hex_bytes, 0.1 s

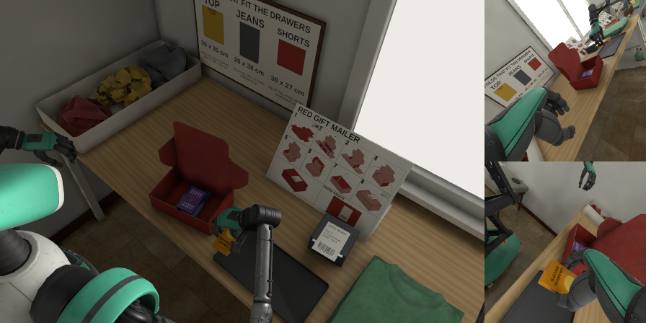R -33 961 532, -1 100 0, -82 0 58, 49, tips 15 14 124, 24 79 125, 7 79 125, -10 42 56, -22 42 51. L -568 899 773, 33 94 7, -92 34 -18, 30, tips 15 -24 124, 21 -69 125, 4 -69 125, -12 -70 122, -27 -72 109. Base. Camera 1854, 1 76 65, 100 -1 0

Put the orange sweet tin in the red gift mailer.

78E9188038017F47DAA43800800800800800800800800800800800800800800800800800800800800800B01800800800800800800800800800800800800800800800800800800
